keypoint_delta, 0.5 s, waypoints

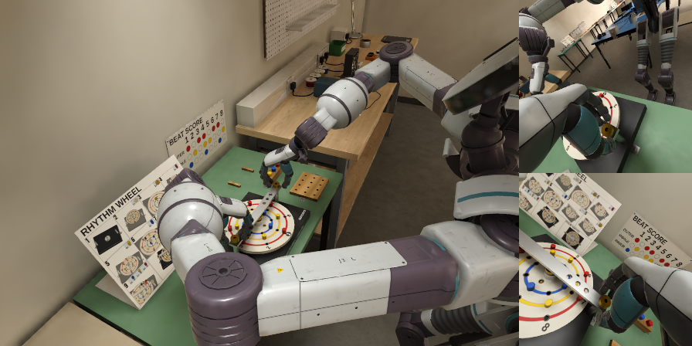R 37 789 999, 2 100 2, -94 1 35, 36, tips 21 30 153, 34 86 154, 9 86 154. L -107 787 736, -1 100 -1, -89 -2 -46, 36, tips 22 -29 153, 34 -86 155, 9 -86 155. Base. Camera 923, -2 60 80, 100 4 0

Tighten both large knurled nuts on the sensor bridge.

R502500505493500532500500460t500500500i500500500m500500500 L501499497529502482471499525t500500500i500500500m500500500 B500500500
